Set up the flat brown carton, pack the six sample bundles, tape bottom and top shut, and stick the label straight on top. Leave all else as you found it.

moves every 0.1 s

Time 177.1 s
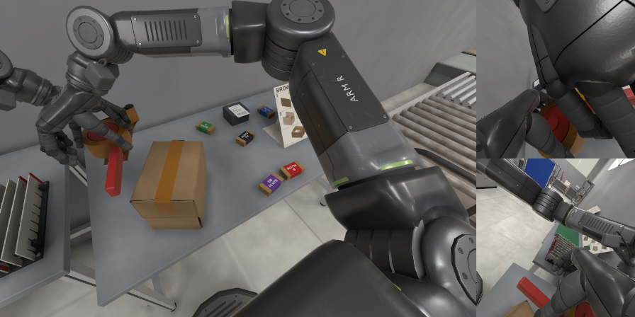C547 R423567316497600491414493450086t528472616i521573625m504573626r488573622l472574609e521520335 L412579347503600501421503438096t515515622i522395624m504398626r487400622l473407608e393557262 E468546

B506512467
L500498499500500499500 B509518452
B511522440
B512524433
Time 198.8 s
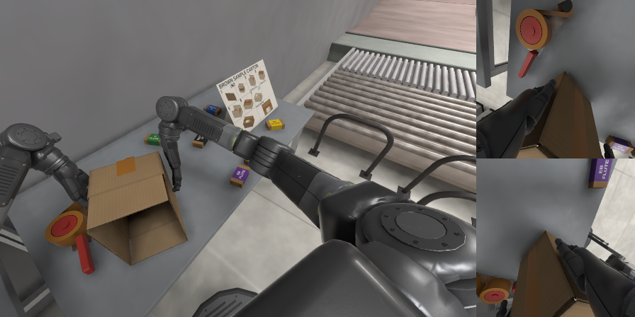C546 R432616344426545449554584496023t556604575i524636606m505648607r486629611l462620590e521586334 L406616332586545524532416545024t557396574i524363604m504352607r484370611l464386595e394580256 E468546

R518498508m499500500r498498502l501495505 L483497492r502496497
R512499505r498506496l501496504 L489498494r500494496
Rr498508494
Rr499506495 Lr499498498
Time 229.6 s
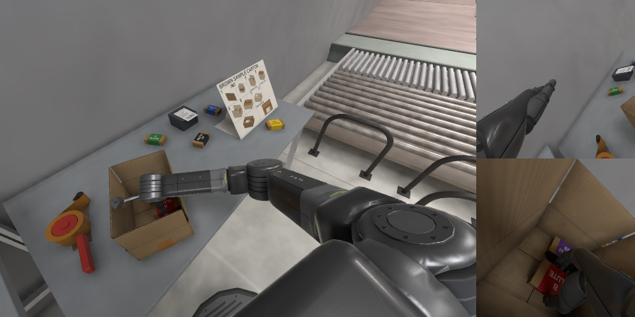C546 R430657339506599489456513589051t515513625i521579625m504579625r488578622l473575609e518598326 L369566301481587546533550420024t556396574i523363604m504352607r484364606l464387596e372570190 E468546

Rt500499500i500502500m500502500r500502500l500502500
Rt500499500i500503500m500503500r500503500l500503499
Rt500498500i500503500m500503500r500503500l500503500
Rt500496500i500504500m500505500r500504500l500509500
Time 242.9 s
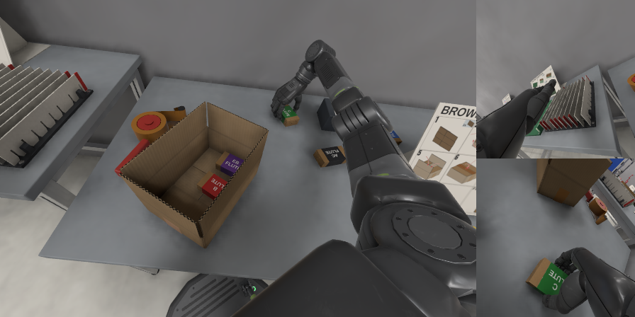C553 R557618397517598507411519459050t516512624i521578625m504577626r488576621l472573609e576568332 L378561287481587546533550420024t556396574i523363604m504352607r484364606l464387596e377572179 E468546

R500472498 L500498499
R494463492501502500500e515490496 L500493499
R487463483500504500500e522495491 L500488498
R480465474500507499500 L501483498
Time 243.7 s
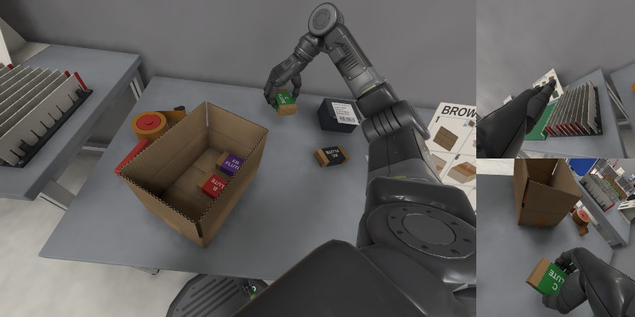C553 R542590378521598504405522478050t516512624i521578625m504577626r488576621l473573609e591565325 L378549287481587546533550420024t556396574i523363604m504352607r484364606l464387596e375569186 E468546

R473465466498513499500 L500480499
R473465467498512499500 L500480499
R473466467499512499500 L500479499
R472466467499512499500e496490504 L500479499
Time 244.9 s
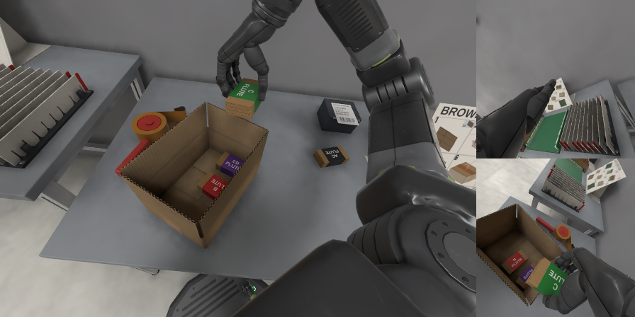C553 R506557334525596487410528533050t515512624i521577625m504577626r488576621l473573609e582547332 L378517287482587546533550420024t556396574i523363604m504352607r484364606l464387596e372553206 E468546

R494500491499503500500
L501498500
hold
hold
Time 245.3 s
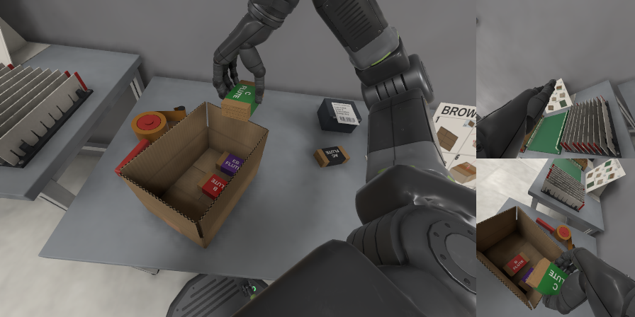C553 R505557333525596486411528534050t515512624i521577625m504577626r488576621l473573609e580546332 L379516287481587546533550419024t556396574i523363604m504352607r484364606l464387596e372551208 E468546

B500502495
B501504486
B501507475
Rl500499500 B502510464
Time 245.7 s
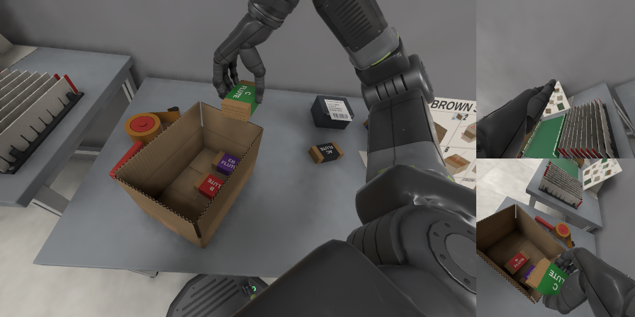C553 R505557333525596486410528534050t515512624i521577625m504577626r488576621l473573609e579546334 L379516287481587546533550420024t556396574i523363604m504352607r484364606l464387596e373551206 E468546

B503513455
B503516446
B503518439
B504519433
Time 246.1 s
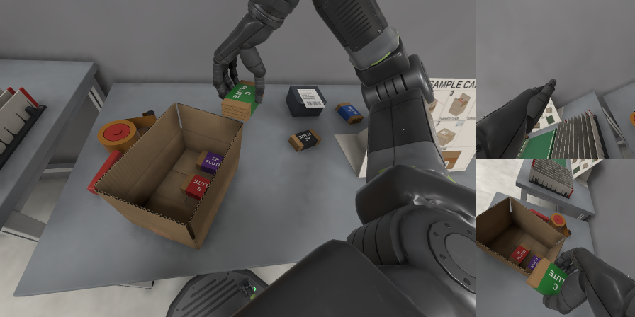C553 R506557333525596486410528534050t515512624i521577625m504577626r488576621l473574609e579546335 L379516287481587546533550420024t556396574i523363604m504352607r484364606l464387596e374551205 E468546

B505521428
B505522422
B505523419
B505523418
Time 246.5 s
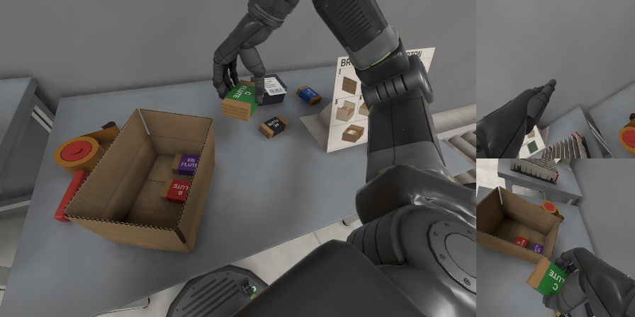C553 R505557333525596486410528534050t515512624i521577625m504577626r488576621l473574609e578546335 L378516287481587546533550420024t556396574i523363604m504352607r484364606l464387596e374551204 E468546

B505523419
B506523420
B505522423
B505521428
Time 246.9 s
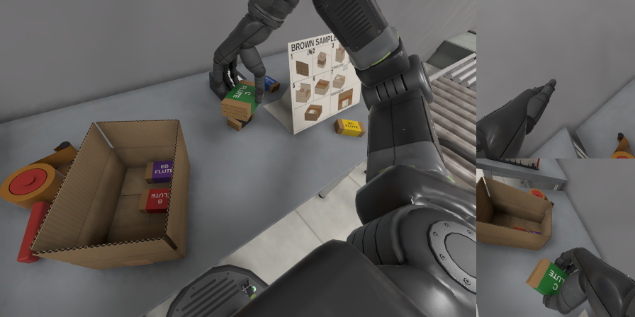C553 R506557333525596486410528534050t515512624i521577625m504577626r488576621l473574609e579546335 L378516287482587546533550420024t556396574i523363604m504352607r484364606l464387596e374551205 E468546

B504519434
B504518439
B503515446
B502513455
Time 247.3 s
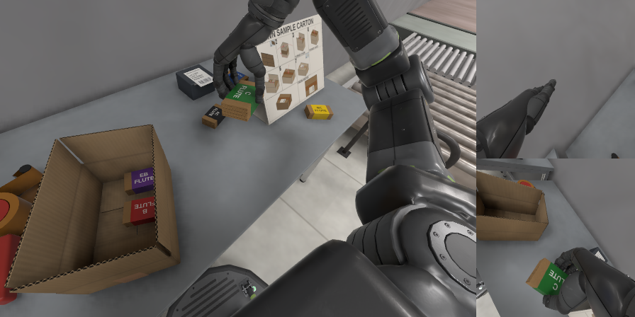C553 R506557333525596486410528534050t515512624i521577625m504577626r488576621l473574609e581546333 L379516287481587546533550420024t556396574i523363604m504352607r484364606l464387596e373551208 E468546

B502510465
B501507476
B501504486
hold
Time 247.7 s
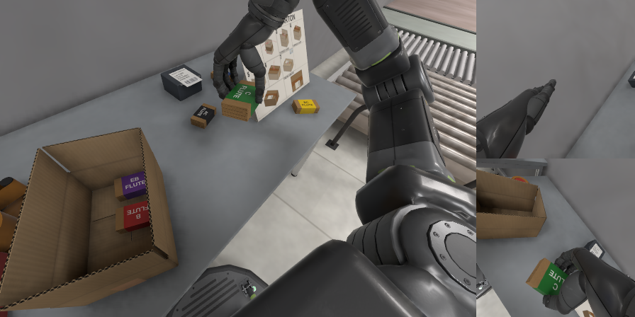C553 R506557333525596486410528534050t515512624i521577625m504577626r488576621l473574609e581546333 L379516287481587546533550420024t556396574i523363604m504352607r484364606l464387596e373551207 E468546

hold
hold
hold
hold
R486500482500505499500
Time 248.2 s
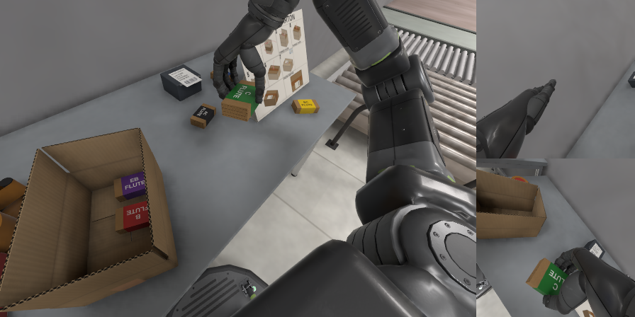C553 R506557333525596486410528534050t515512624i521577625m504577626r488576621l473574609e581546332 L379516287481587546533550420024t556396574i523363604m504352607r484364606l464387596e372551208 E468546

R472501465500510499500e476489509
R465502457500514498500e469479509
R466502457499517498500e467473507
R466502457499519498500e463471506
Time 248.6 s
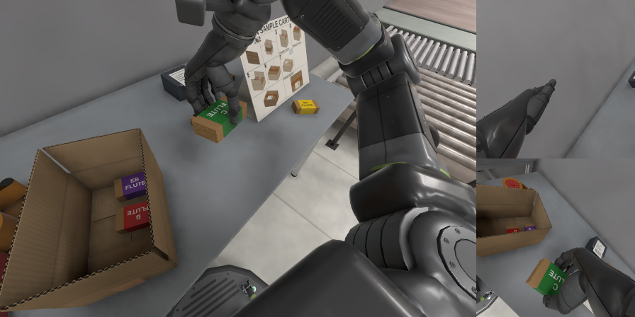C553 R492558317525595481419531550050t515512624i521577625m504577626r488576621l473574609e568538336 L378516287481587546533550420024t556396574i523363604m504352607r484364606l464387596e373551208 E468546

R467502458499519498500e456473504
R467501458499519499500e455468499
R467502458499519499500t502541489r500495500l499499500e452468495
R468502458499519498500e448472491
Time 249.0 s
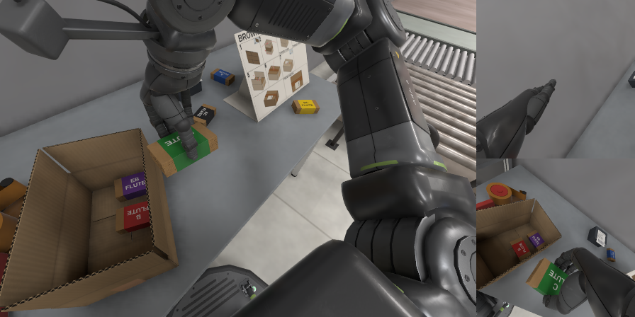C553 R478560299521594473437534570050t515512624i521577625m504577626r488576622l473574609e549525336 L378517287481587546533550420024t556396574i523363604m504352607r484364606l464387596e373551208 E468546

R468502458498519498500e445476487
R468502459498519498500e450472481
R468501459499518499500e451468473
R468502458500513499500e452477473
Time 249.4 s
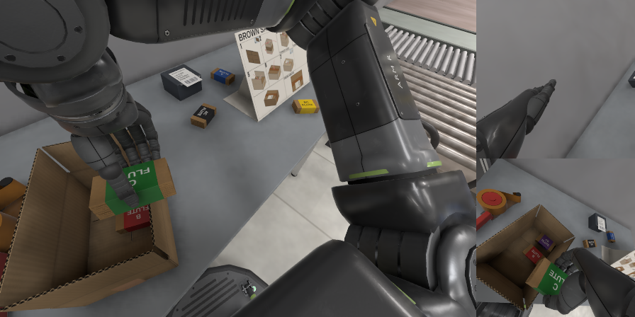C553 R464561281516593467460537584050t515512624i521577625m504577626r487576622l472574610e527512327 L379516287482587546533550420024t556396574i523363604m504352607r484364606l464387596e373551208 E468546

R470501461500508500500e455485473
R481501475499504500500
Rr501494499l500498500
hold
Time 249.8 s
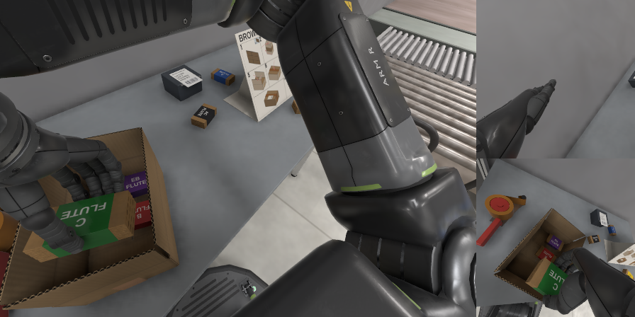C553 R455562270514593465467537586050t515512624i521577625m504577626r487576622l472574610e515509320 L379516287482587546533550420024t556396574i523363604m504352607r484364606l464387596e373551208 E468546

hold
hold
hold
hold
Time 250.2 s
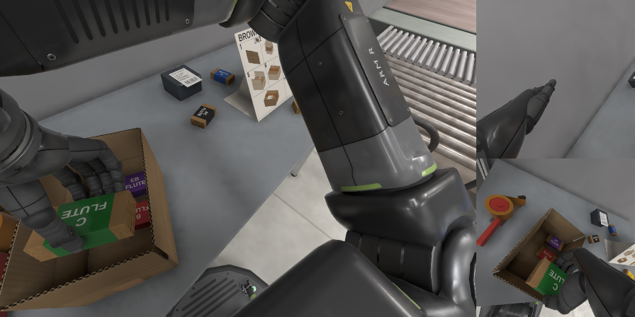C553 R455561270514593465466538586050t515512624i521577625m504577626r488576622l472574610e514509320 L379516287481587546533550420024t556396574i523363604m504352607r484364606l464387596e373551208 E468546

R501499499
Rl501498499
hold
hold
R500514499
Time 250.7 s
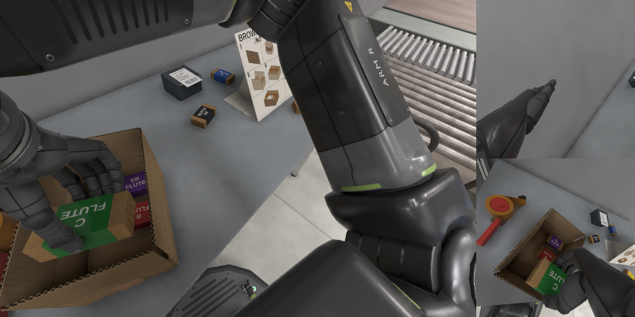C553 R455561270514593465466538586050t515512624i521577625m504577626r488576622l473573609e514509320 L379516287481587546533550420024t556396574i523363604m504352607r484364606l464387596e373551208 E468546

R499530499
R499541499
R500547500
R501550500
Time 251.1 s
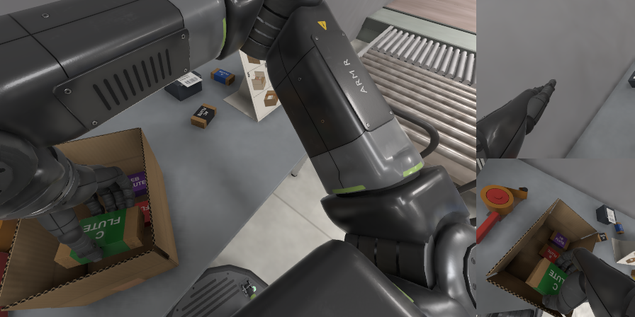C553 R454578270514593465466538586050t515512624i521577625m504577626r488576622l473573609e511517322 L379516287482587546533550420024t556396574i523363604m504352607r484364606l464387596e373551208 E468546

R502549499
R502549499e489522502
R502549500
R501545500
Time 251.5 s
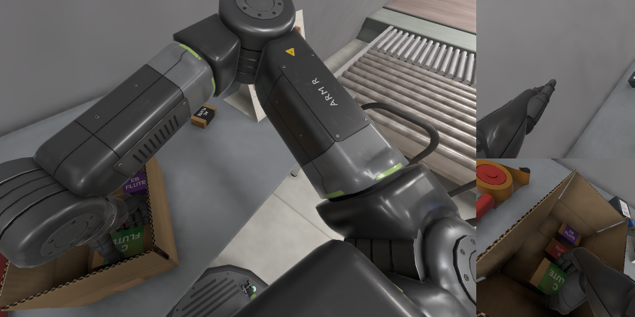C553 R454599270514593465466538586050t515512624i521577625m504577626r488576622l473573609e506527324 L379516287481587546533550420024t556396574i523363604m504352607r484364606l464387596e373551208 E468546

R501540500
R501530500
R501520500
R502510500
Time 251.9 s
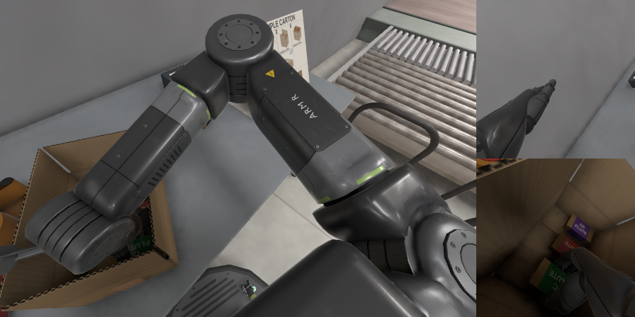C553 R454612270514593465466538586050t515512624i521577625m504577626r488576622l473573609e503535324 L379516287481587546533550420024t556396574i523363604m504352607r484364606l464387596e373551208 E468546

hold
R501499500
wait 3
Rt500522497i499488498m500493498r500497499l500499500
Rt499500500i500499500m500499500r500499500l500500499
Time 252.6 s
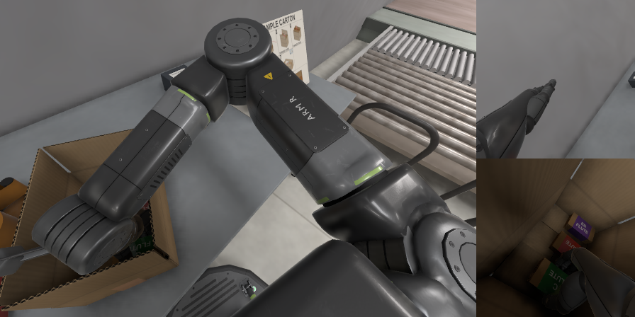C553 R454614270514593465466538586051t515511624i521577625m504577626r488576622l473573609e503536324 L379516287482587546533550420024t556396574i523363604m504352607r484364606l464387596e373551208 E468546

Rt500499500i500501500m500501500r500501500l500501500
Rt500499500i500502500m500502500r500502500l500502500
Rt500499500i500503500m500503500r500503500l500503501
Ri500503500m500503500r500503500l500503500
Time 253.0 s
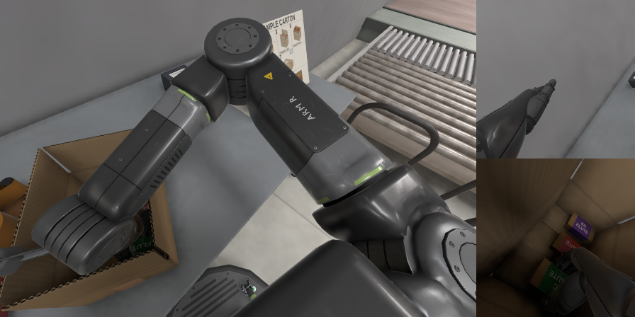C553 R454614270514593465466538586056t515508624i521580625m504579626r488578622l473575609e503536324 L379516287482587546533550420024t556396574i523363604m504352607r484364606l464387596e373551208 E468546

Rt500497500i500505500m500506500r500506500l501507500
Rt500499500l500510500
Rt500501500i500501500m500505500l500508500
Rt500503500m500503499l499504500
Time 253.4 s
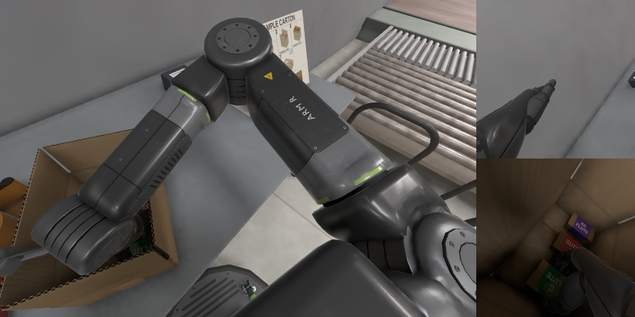C553 R454614270514593465466538586062t515507625i521584625m504585626r488584622l473586609e503536324 L379516287481587546533550420024t556396574i523363604m504352607r484364606l464387596e373551208 E468546

Ri500499500
hold
Rt500501500m500501500
hold
hold
Rm500500501
hold
Rm500499500
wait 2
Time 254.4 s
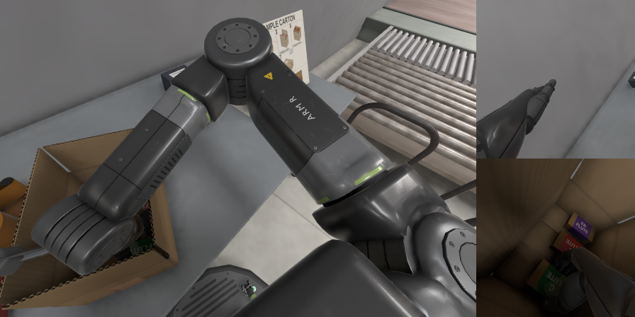C553 R454614270514593465466538586059t515509625i521583625m504585625r488584622l472586609e503536324 L379516287482587546533550420024t556396574i523363604m504352607r484364606l464387596e373551208 E468546

R501479501t500494500i500507500m500506500r500507500l500504500
R500457503t500489500i500512500m500512500r500512500l500508498e510473500
R499445508t500487500i500514500m500513500r500514500l500509497
R497443511m500508500
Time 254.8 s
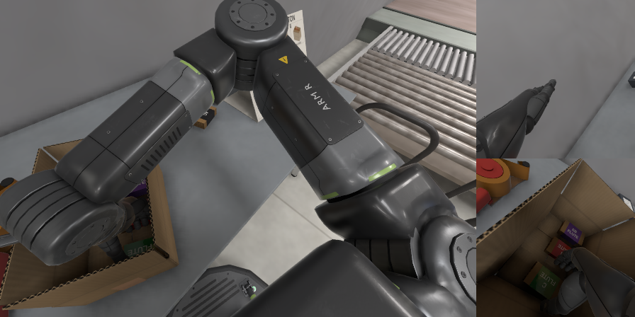C553 R454600272514593465466537586079t515500625i521594626m504595625r487595622l473593607e507527324 L379516287481587546533550420024t556396574i523363604m504352607r484364606l464387596e373551208 E468546

R498442508
R500441503
R503442502
R507444506
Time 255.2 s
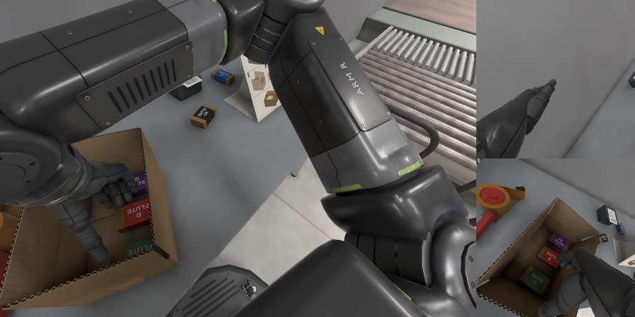C553 R453576275514593465466537586087t515496625i521598626m504598625r488599622l472596606e513516323 L379516287482587546533550420024t556396574i523363604m504352607r484364606l464387596e373551208 E468546

R519458519501501500500e529482504
R530474532501502500500e542490512
R538488540502502501500
R539494542502502501500
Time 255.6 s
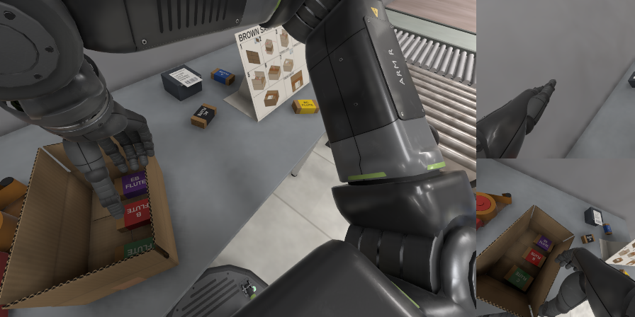C553 R464563286512593466468536588087t515496625i521598626m504598625r488599622l472596606e530511328 L379516287482587546533550420024t556396574i523363604m504352607r484364606l464387596e373551208 E468546

R539498542502502500500
R539500541502502500500
R539503541502502500500
R539504542502502500500
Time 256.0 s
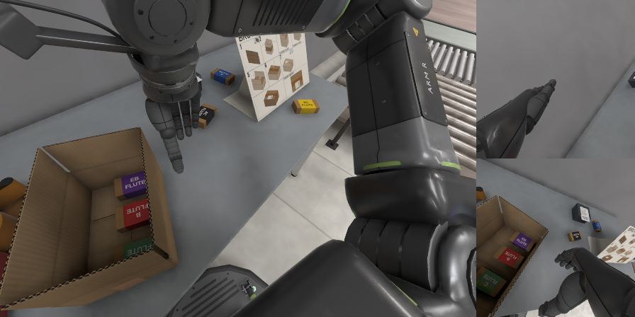C553 R480563304510594468470533590087t515496625i521598626m504598625r488599622l472596606e553518333 L379516287482587546533550420024t556396574i523363604m504352607r484364606l464387596e373551208 E468546

R539504541502502500500
R539505541502502500500e551516495
R539506541502502500500
R538507541502502500500
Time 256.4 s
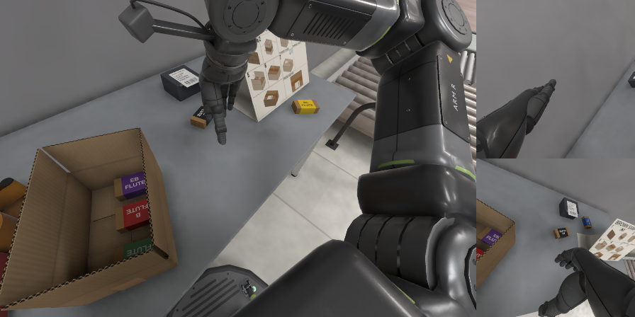C553 R493565320509595470473531591087t515496625i521598626m504598625r488599622l472596606e574526331 L378516287482587546533550420024t556396574i523363604m504352607r484364606l464387596e372551207 E468546

R538508541502502500500
R538508541502502500500
R537508541502502500500
R538510541502502500500
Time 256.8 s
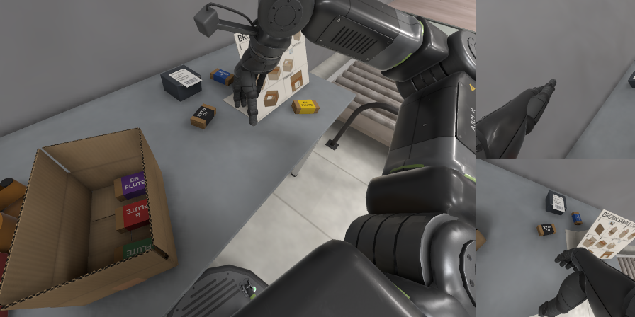C553 R511570340508596472475529592087t515496625i521598626m504598625r488599622l472596606e590535326 L378516287481587546533550420024t556396574i523363604m504352607r484364606l464387596e372551208 E468546

R538510540502502500500
R537510540502502501500
R537511540503502501500
R537512540503502500500
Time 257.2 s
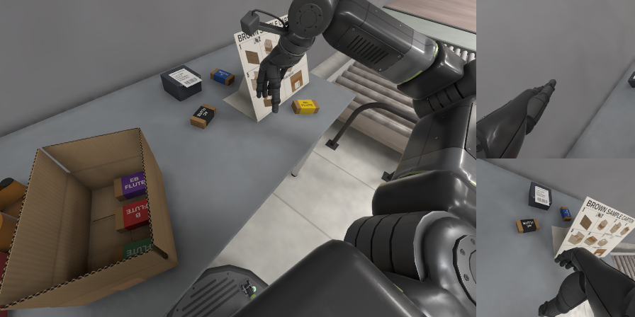C553 R527575358506596474478527594087t515496625i521598626m504598625r488599622l472596606e601541320 L378516287481587546533550420024t556396574i523363604m504352607r484364606l464387596e372551208 E468546

R537512540502502500500
R537512540502502500500e511504492
R536513539502502500500e508502493
R536513539503502501500
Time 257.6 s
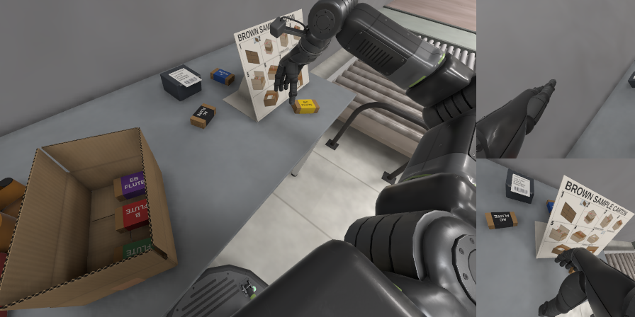C553 R542580376505597476480525595087t515496625i521598626m504598625r488599622l472596606e605543316 L378516287481587546533550420024t556396574i523363604m504352607r484364606l464387596e372551208 E468546

R536515539503502501500
R536516539503502500500
R535517538502502500500
R534518538502502500500
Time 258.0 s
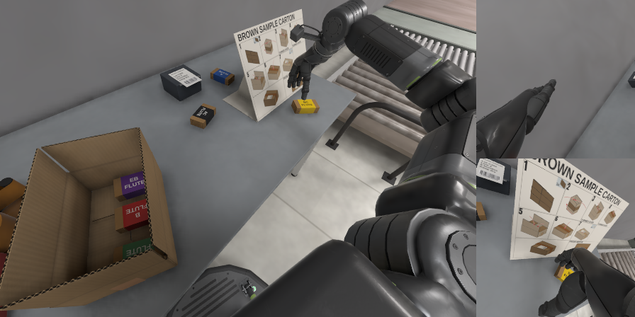C553 R558588393504597478483522596087t515496625i521598626m504598625r488599622l472596606e605545316 L378516287481587546533550420024t556396574i523363604m504352607r484364606l464387596e372551208 E468546

R534519538503502500500
R533521537503502501500
R531523536e482502516
R529524533502501500500e478503519
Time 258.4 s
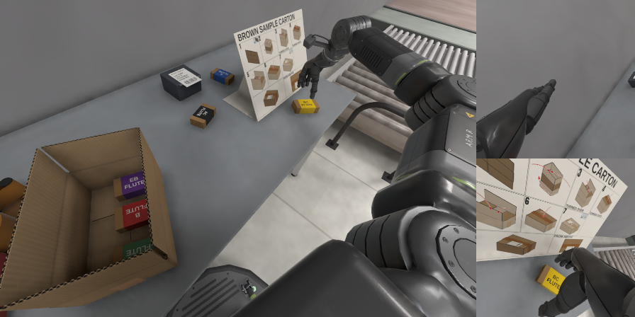C553 R572598409503598480485520597087t515496625i521598626m504598625r488599622l472596606e599547321 L379516287481587546533550420024t556396574i523363604m504352607r484364606l464387596e372551208 E468546

R517514521
R505504507
hold
R498498498
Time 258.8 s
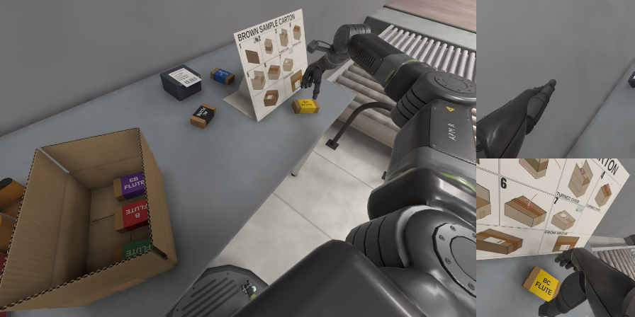C553 R577602415503598481485519597087t515496625i521598626m504598625r488599622l472596606e595547324 L379516287481587546533550420024t556396574i523363604m504352607r484364606l464387596e372551207 E468546

R498501498t500502500i500498500m500497500r500498500l500490503
R501511498t500508500i500492500m500492500r500493500l500483503
R503521498t500511500i500489500m500488500r500489500l500481503
R504525498t500511500i500489500m500488500r500489500l500486501
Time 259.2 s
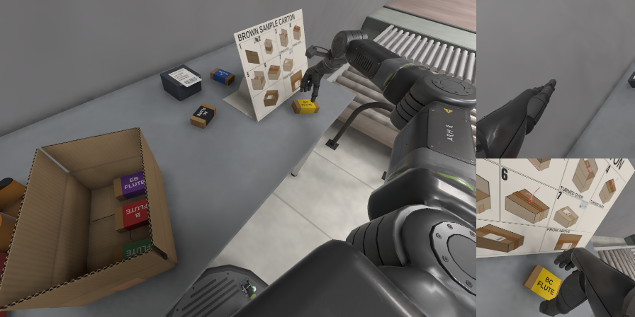C553 R578607415503598481486519597073t515503625i521591626m504591625r488592622l472580609e596549324 L378516287481587546533550420024t556396574i523363604m504352607r484364606l464387596e372551207 E468546

R502524498t500510500i500489500m500488500r500489500l500495500
R501522498t500510500i500489500m500488500r500489500l500496500
R499519498t500510500i500489500m500488500r500488500
R499511499t500505500i500489500m500495500r500488500
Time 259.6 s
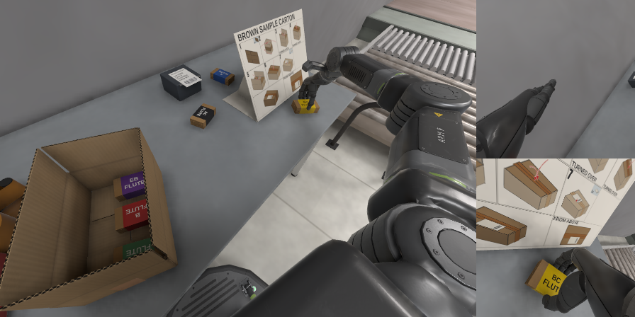C553 R578616414503598482486519597053t515510625i521578626m504578626r488578622l472573609e595552324 L379516287481587546533550420024t556396574i523363604m504352607r484364606l464387596e372551208 E468546

Rt500510499i500499499m500499499r500496500l500503500
R500502499t500512499i500499499
Rt500514499m500500499
Rt500514499i499497500
